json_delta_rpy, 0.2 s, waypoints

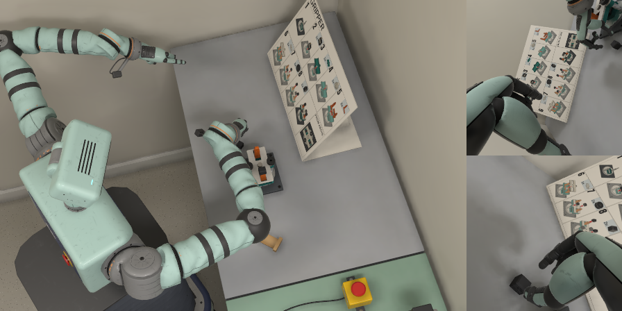R 536 44 56, 0 0 -100, 94 35 0, 18, tips 12 18 104, 13 60 105, 5 37 62. L 478 302 223, 45 8 -89, -63 73 -26, 61, tips 13 11 103, 13 -89 104, 5 -37 63. Base. Camera 74 -784 1838, 21 40 -89, 81 -59 -7

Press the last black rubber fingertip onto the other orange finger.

{"right": {"position": {"x": 0.0, "y": -1.0, "z": -11.6}, "thumb": {"thumb_x": 0.1, "thumb_y": -0.2, "thumb_z": 0.0}, "index": {"index_x": -0.1, "index_y": -0.3, "index_z": -0.7}, "middle": {"middle_x": -0.1, "middle_y": -0.5, "middle_z": 0.2}}, "left": {"position": {"x": 0.1, "y": 0.3, "z": -0.2}, "thumb": {"thumb_x": -0.1, "thumb_y": -0.3, "thumb_z": 0.1}, "index": {"index_x": -0.1, "index_y": -0.1, "index_z": 0.3}, "middle": {"middle_x": 0.0, "middle_y": 0.0, "middle_z": -0.1}}, "base": {"forward": -0.1, "left": -0.1, "turn_left": 0.0}}
